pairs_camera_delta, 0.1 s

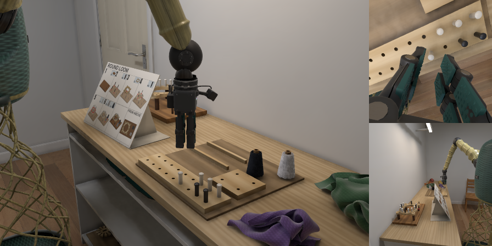R 4 45 975, 0 94 33, -10 33 -94, 26. Base. Camera 521, -1 -95 -33

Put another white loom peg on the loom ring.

position x=+0 y=+27 z=+3 rotation rx=-0.2 ry=+0.1 rz=-0.2 | base forward=+0 left=+0 turn_left=+0.0
